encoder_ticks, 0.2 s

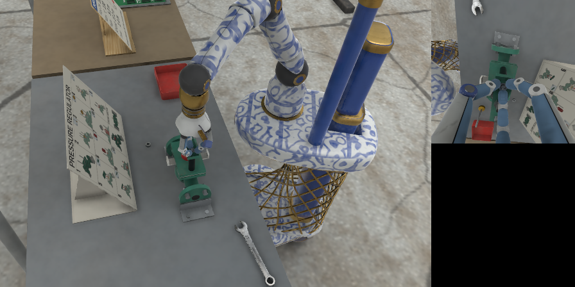R joints -32 26 33 84 -14 74 63, 333 400 221, 0 0 -100, 100 6 0, 12, tips 0 -14 147, 12 7 146, -13 7 147. Torso joints 528. Base. Camera 222 1095 1063, 4 -65 -76, -99 -14 7
1685,2342,2427,3009,1884,2889,2762,12,0,-14,147,12,7,146,-13,7,147,528,0,0,2048

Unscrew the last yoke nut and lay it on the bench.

1724,2356,2487,3008,1854,2896,2461,0,0,-7,144,7,4,143,-6,3,143,528,0,0,2048
